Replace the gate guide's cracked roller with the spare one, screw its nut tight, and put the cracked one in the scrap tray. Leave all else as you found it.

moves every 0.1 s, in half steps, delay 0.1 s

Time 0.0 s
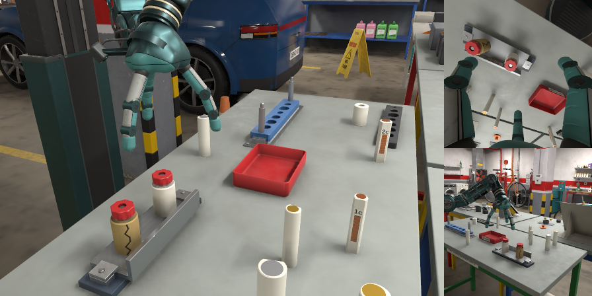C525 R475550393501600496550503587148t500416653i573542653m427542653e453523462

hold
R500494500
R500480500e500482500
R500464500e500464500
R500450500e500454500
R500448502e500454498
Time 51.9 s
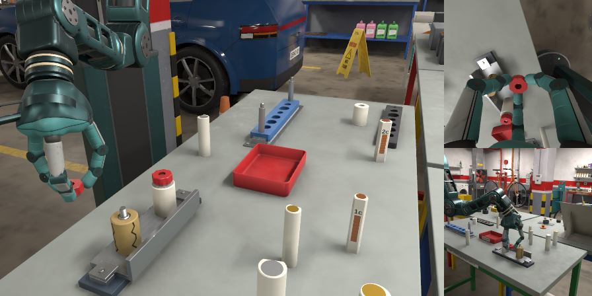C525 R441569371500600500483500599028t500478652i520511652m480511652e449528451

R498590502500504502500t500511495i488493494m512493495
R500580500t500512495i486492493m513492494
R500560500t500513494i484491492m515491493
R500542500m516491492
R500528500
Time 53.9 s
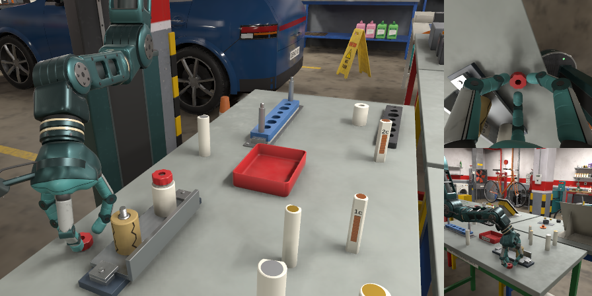C525 R441584371499600500485500599041t500471652i525514652m475514652e449528453

R502402500500498500500t500498500
R508406498494490501500t500494500i505503500m495503500
R516422499489480504500
R520448500487470509500i504502501
R522468500485468509500
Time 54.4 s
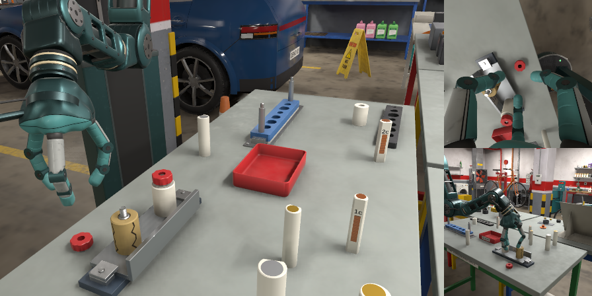C525 R443562370497600493475506597056t500463652i531518652m469518652e450528453

R522484500483466509500
R522492498483466509500
R522496498483466509500
R522498498483468509500
R520500500483468507500
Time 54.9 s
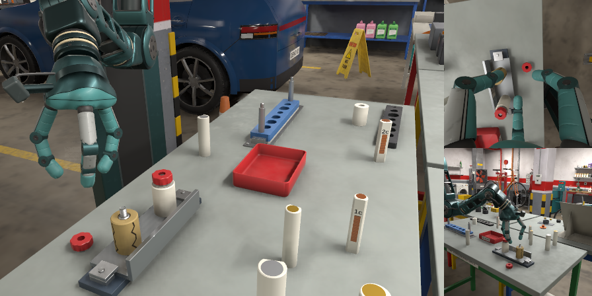C525 R449558370493597477446515583058t500463652i532519653m468519652e451530459

R520500500483466507500
R520500498483466509500
R520500498482466510500
R522500498482466510500
R520500498483468509500
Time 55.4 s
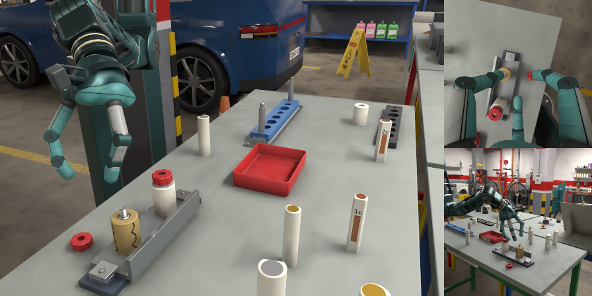C525 R454558369494591460422521559058t500463652i532519653m468519652e452532464

R520502498483468509500
R520508498483466509500
R520520496483466507500
R519534494485468507500
R513556493489478506500
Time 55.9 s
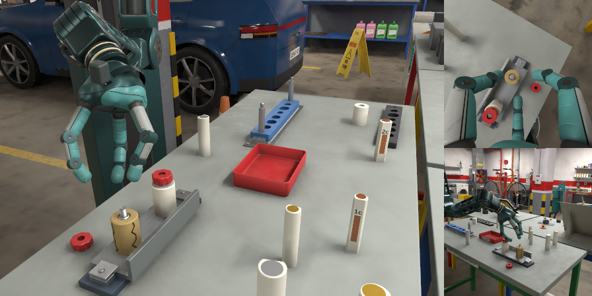C525 R460560368501584446407521530058t500463652i532519653m468519652e452532468

R508572490494488503500
R504570491
R500552492t500502500i497498500m502499500
R499536494t500508500i492496500m507496500
R499524496t500503500i496498499m504498500
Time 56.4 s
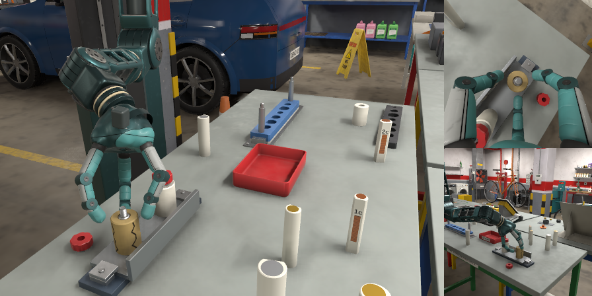C525 R461576365504582443404520521055t500464652i531518653m469518652e452532467

R500514500t500514496i482490493m517490494
R500504500t500503500i497498500m502499500
Rt500499501i501500501m500500501
Rt500512496i485491494m513492495
Rt500525488i470482481m529483482
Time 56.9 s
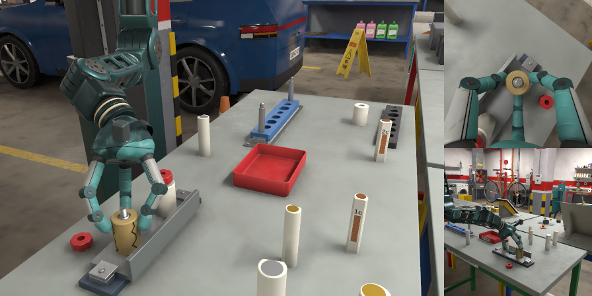C525 R461578365504582443404520521041t500470652i525514652m476514652e452532467

R500492500t500530484i464479474m535480475
R502480500t500527486i467481478m532482478
R502460498t500527487i468482479m529483482
R502440500m528484483
R502422500t500526487i469482480
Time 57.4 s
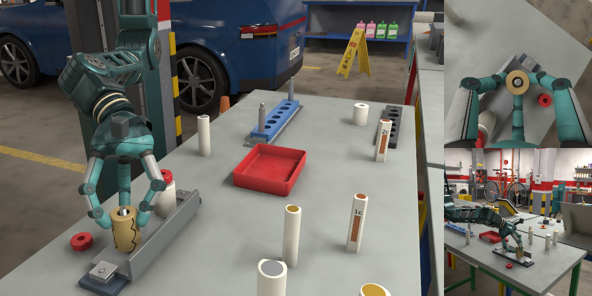C525 R461574365504583445404519522036t500471651i523513651m479512650e452532467

R504412499i470482480m527484484
R506404501494498499500m526485485
R514412507496496501500t500525488i471482481m524486485
R534434528500490500500t500524488i472483481m521488487
R554454548502482500500t500523489i473483483m520488488
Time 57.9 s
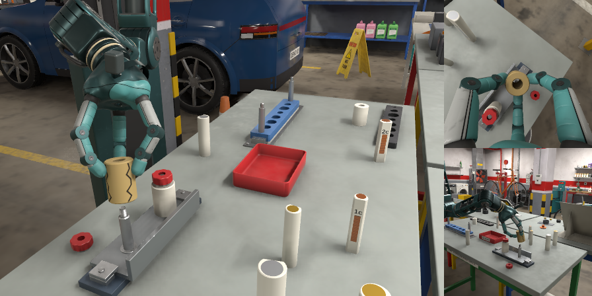C525 R463552367505582443404519520033t500472651i522513651m482510649e452532465

R570476564502476500500i474483483m519489489
R577492572502474500500i474483483
R578500574502474502500i474483483
R577500572504474501500i474483484m518489490
R577502570507472503500i474482484m518489490
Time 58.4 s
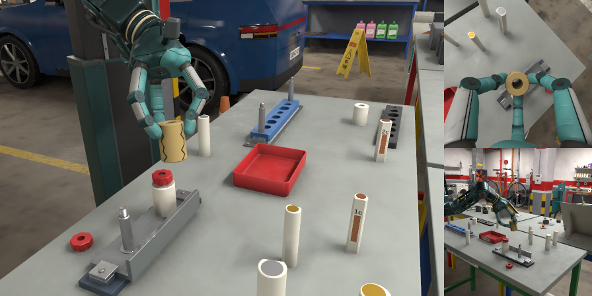C525 R482548385516583447402518499033t500471651i522513651m482510649e454533474

R577502570507470503500i475482484m518489490
R577502570509468504500i475482484m518489490
R577502570511466506500t500522490i475482484m517489490
R576504567512466508500i476482484m517489490
R574506563512466508500i476482484
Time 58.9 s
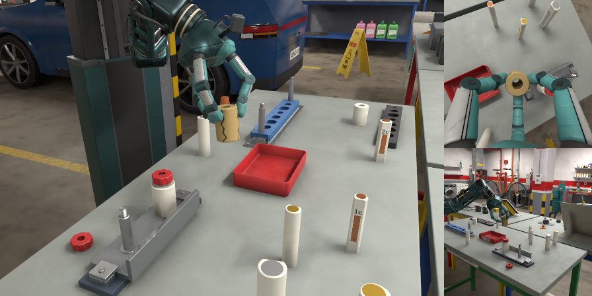C525 R503549404525588460405514473033t500471651i522513651m482510650e455533477

R571510561514466509500i476481484m517489491
R572518563514466509500i476481484m516489491
R569530562512470508500i476481484m516489491
R565542559509476506500i477481484m516489491
R550548545507484503500i477481484m516489491
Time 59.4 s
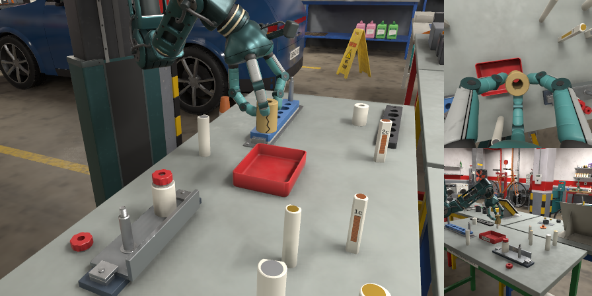C525 R522554421526594477415511448033t500471651i522513651m482510650e459533474

R535546532504492501500i477481484m515490491
R520534518i477480485m515490492
R510522510i477480484m515490492
R505510503i477480484m515490492
R502504502i477480484m514490492
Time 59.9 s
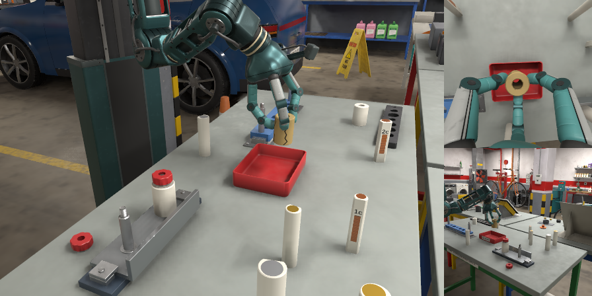C525 R529563427526595480418511444033t500471651i522513651m482510650e459533476

Ri477480484m514490492
R500500502500498500500i477480484m514490493
Ri477480484m514490493
Ri477480484m514490493
R500500498t501521490i477480484m513491493
R498506498i478480484m512491493
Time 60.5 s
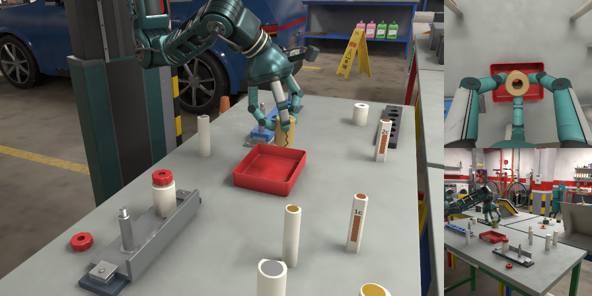C525 R529564427526595481418511443033t500471651i522513651m482510650e459533476

R498516498t501521491i478480485m512491494
R497532496502502502500t501522490i478479484m512491494
R497546494i478479484m512491494
R497554494t501522490i478479484m512491494
R497554494500502500500t501521490i478479484m511491494
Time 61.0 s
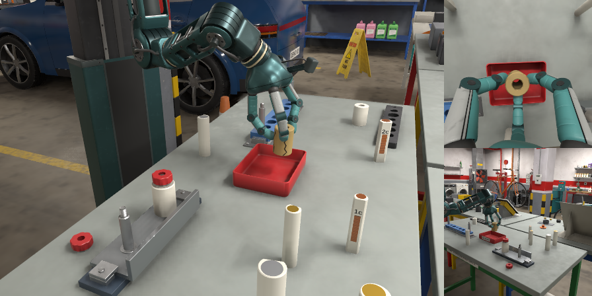C525 R528572427525595482418511444033t500471651i522513651m482511650e458533477

R497546496t501521490i478479484m511491494
R498534500t501522490i478479484m511491494
R498524500t501523489i478478483m511491494
R500518500t501523489i477478483m511491494
Rt501522490i477478483m511491494
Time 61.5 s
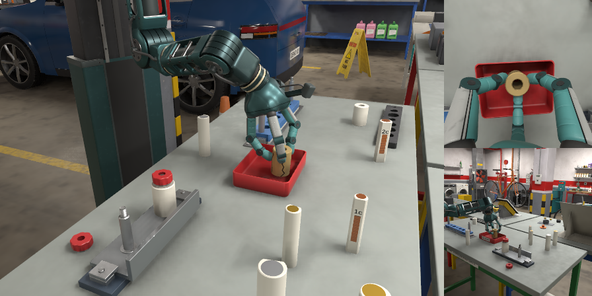C525 R528582426525595481417511445033t500472651i522513651m482511650e457533478

R500502502t501522490i478478483m511491494
Rt501522490i478478484m511491494
Ri478478483m511491494
Rt501518493i482482489m508493496
R500500500t500506498i494494497m503498499
Rt500499500i500500501m499500500
Rt500499500i501500500m499501500
R502498500t500501500i499500500
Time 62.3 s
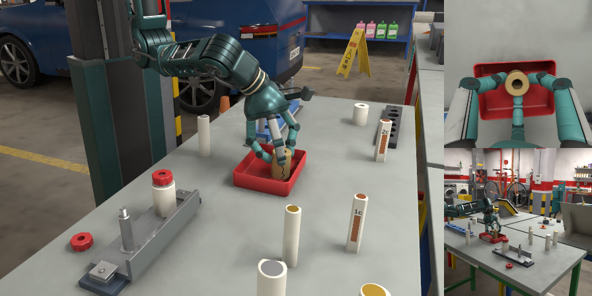C525 R528582426525595481417511445037t500469652i524514651m481511651e457533478

R500490500t500500499i500500499
R500478500t500497499i502501499m497502500
R496460501t500491500i508505500m489506501
R497442505i508505501m489506501
R503426514500498500500t500496501m491505501
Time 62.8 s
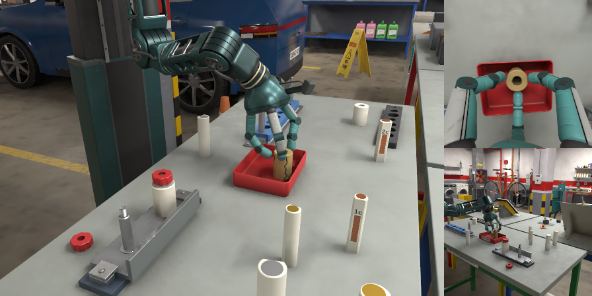C525 R528576426525595481417511445049t500463651i528516651m474515651e457533478

R516420528500494498500t500501501m495503501
R536440550501488496500t500501501i501501501
R557466570501482494500
R566486579500480492500
R569496580500480490500
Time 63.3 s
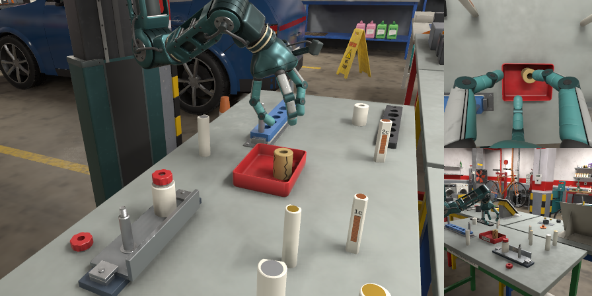C525 R536561438530594484424513437059t500462653i533519652m468519652e459533477

R569502582502480489500
R571500582502480489500
R571500580502480491500
R571500580500480492500
R571502580500480490500
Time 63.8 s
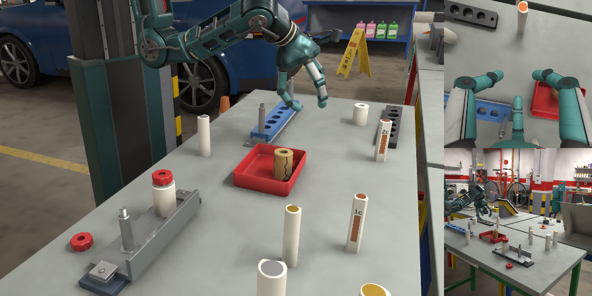C525 R555561460539592491437519424059t500462653i533519652m468519652e465532477

R569502580502480489500
R569500580502480489500
R569500580502480489500
R569500580500480490500
R568502578500480492500
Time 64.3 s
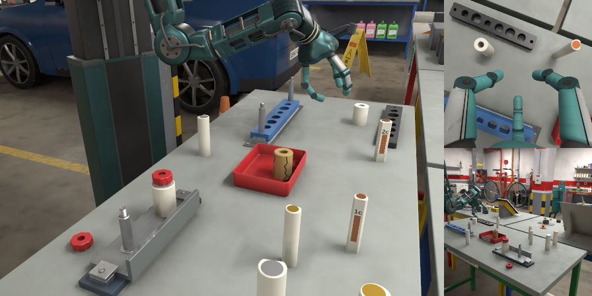C525 R573561482548588499454524415059t500462653i533519652m468519652e476530478

R568504576502480491500
R565508573502482491500
R555516561500484492500
R541522545501488494500
R525522526
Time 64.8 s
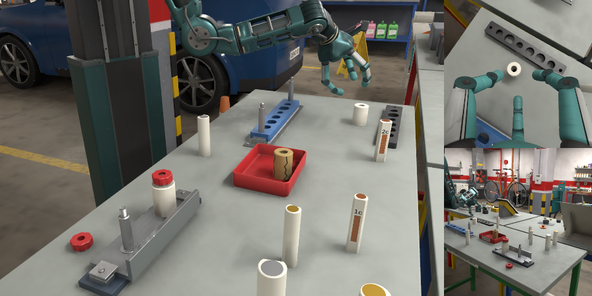C525 R590564501553584507469526409059t500462653i533519652m468519652e489526481

R512518510
R504510501500498500500
R500504500
hold
hold
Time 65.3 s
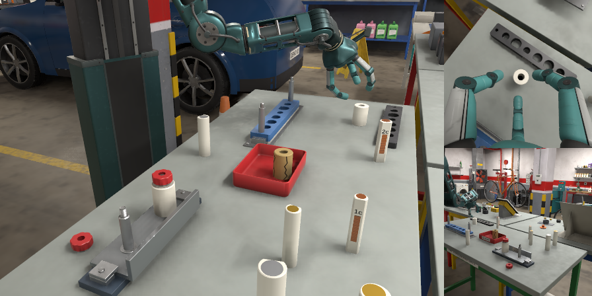C525 R592567503554584508472527408059t500462653i533519652m468519652e491525482

R504504497
R507512495
R511524492
R515536491
R513544495
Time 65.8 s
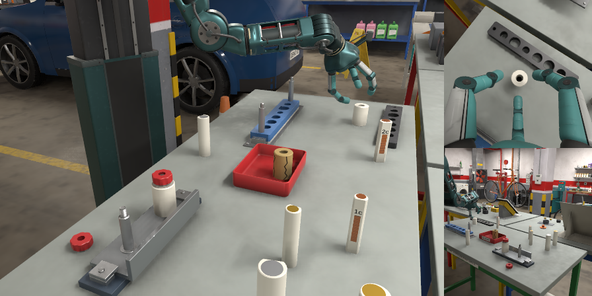C525 R595572502553584508472527408059t500462653i533519652m468519652e493524481

R510548500
R506544501
R506534501500500498500t500503500i498499500m502499500
R504524501t500509500i493496500m507496500
R502516502t500503499i496498499m504498499
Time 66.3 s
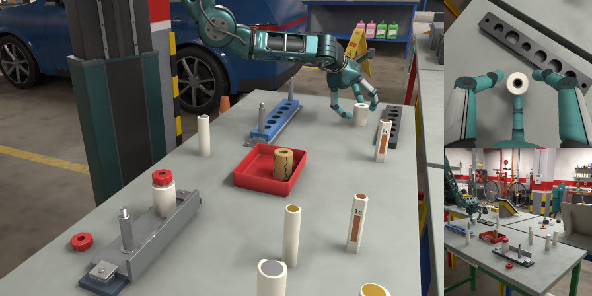C525 R597582502554584508472527408053t500466653i530518653m470517652e497522481

R500508500t500514495i482490493m518490493
Rt500504500i497498500m503498500
Rt500499502i502501502m498501502
Rt500509497i488493496m512493496
R500500500t500523489i471483483m528484484
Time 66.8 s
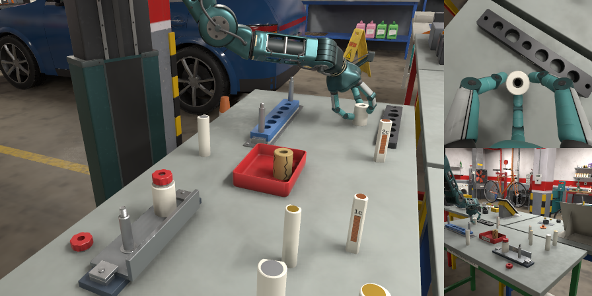C525 R597583502554584508472527408039t500471652i524514652m477514652e497522481

R500492500t500531484i463479475m536479476
R500480500t500528487i467481479m531482480
R500458500t500526488i469482481m525485484
R502438500t500524489i472483483m522487486
R500416500t500522490i474484485m520488488
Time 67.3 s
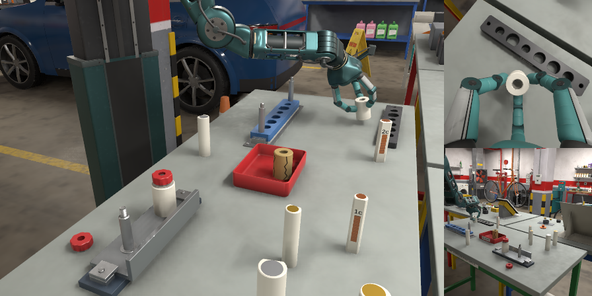C525 R597575502554584508472527408033t500472651i522513651m482511650e495523481

R495400497t500521491i475485486m519489489
R487394484500506500500t500520491i476485487m518489490
R473404469500510500500t500520492i477485488m517489491
R455430448500516500500t500519492i478485488m517490491
R439456430500520500500i478485488
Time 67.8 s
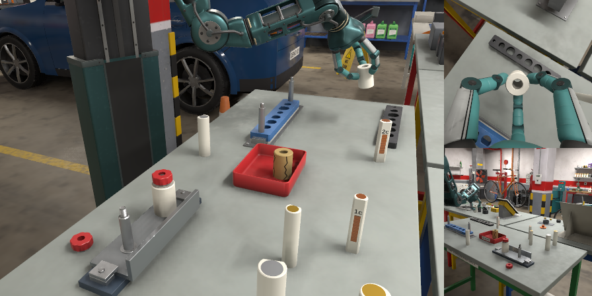C525 R591551495555584504466527410034t500472651i522513651m481511650e490525480

R429478420500522500500i479485488m516490491
R427492417500524500500t500518493i479485489m515490492
R428500414500526500500i480485489m515490492
R428502416500526500500i480485489m515491492
R428502416500524502500i481485489m514491492
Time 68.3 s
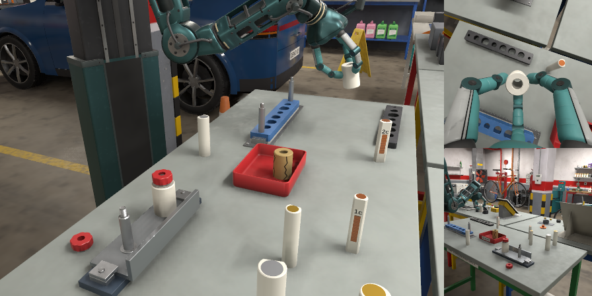C525 R572548473554584493447528420034t500472652i522513651m481511650e473531477

R428502416500524502500i481485489m514491492
R429500418500524500500i481484490m514491493
R427500419498526500500i482484490m513491493
R427500417498526502500i482484490m513491493
R425500419500526502500t500517493i482484490m513491493
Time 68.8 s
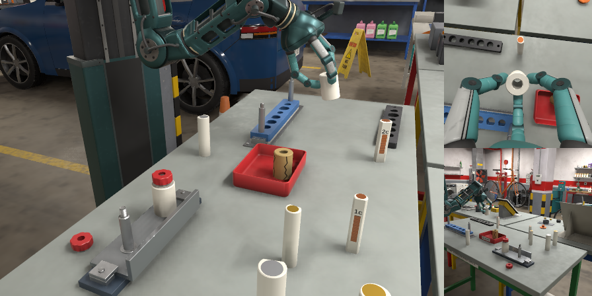C525 R553548451551584482430527434034t500472652i523513651m481511650e459533479

R425500419500526502500i483484490m513491493
R425502419500528502500i483484490m512491493
R425502419500528502500i483483490m512491494
R425500421500528502500i483483490m512491494
R423500421503528504500i483483490m512491494
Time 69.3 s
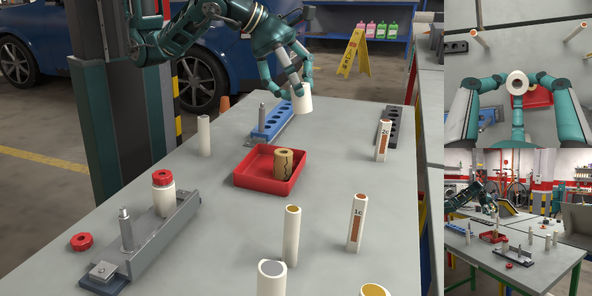C525 R533548430544585471416528453034t500472652i523513651m481511650e453533482

R421500420503528504500i483483490m512491494
R421500422503530504500i483483490m511491494
R421500422503530504500i483483490m511491494
R421500422503530504500i483483490m511491494
R422500424503530504500i483483490m511491494
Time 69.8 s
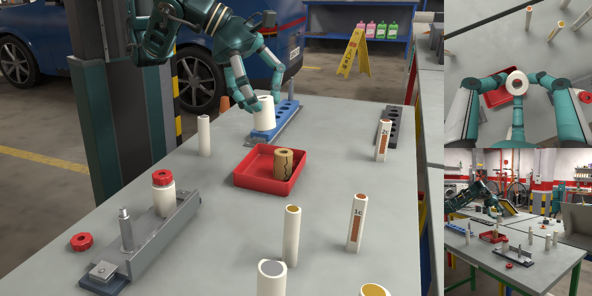C525 R512548409534587464406527477034t500472652i523513651m481511650e454533480

R420500424503530504500i483483490m510492495
R420498424503530506500i484482490m510492495
R418500426505530505500i484482490m510492495
R418500426505532503500i484482490m510492495
R418500424505532503500i484482490m510492495
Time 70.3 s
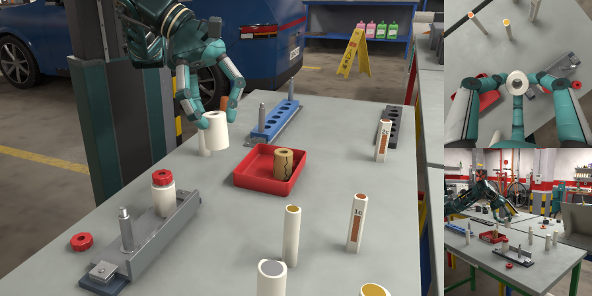C525 R490548390521589460403525505034t500472652i523513651m481511651e455533471

R418498426505532505500t501517493i484482490m510492495
R418498426505530505500t501517493i484482489m509492495
R421500428503530504500t501517493i484482489m509492495
R428508435503528504500t501517493i484482489m509492495
R438516445503524504500t501518493i484481490m509492495
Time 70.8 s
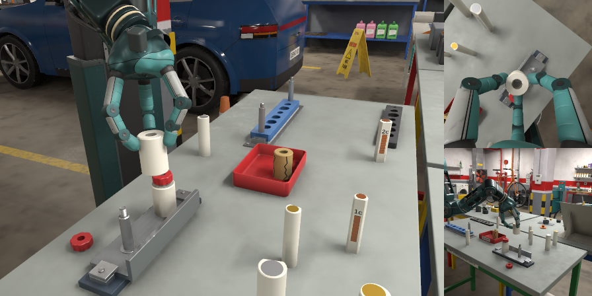C525 R469549371507592461408521532034t500472652i522513651m481511651e452530458

R456522462503516504500t501518492i483481489m509492495
R473528477500510502500t501518493i483481489m509492495
R487526488t501517493i484481489m509492495
R495520497t501518493i484481489m509492495
R500512500t501518493i484481489m509492495
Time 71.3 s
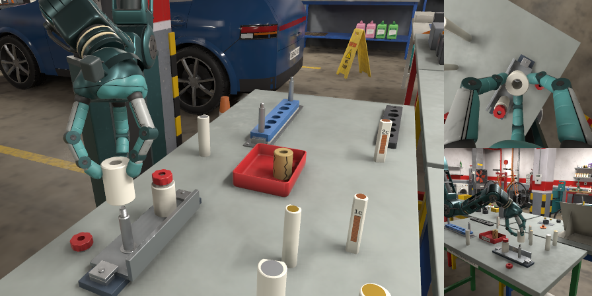C525 R462555364503592461410520540034t500472652i522513651m481511651e451529455

Rt501518493i484481489m509492495
Rt501517493i484480489m508492495
Rt501517493i485481489m508492495
Rt501517493i485481489m508492496
R500500502t501518493i484480489m508492496
R500502502t501519492i483480489m508492496
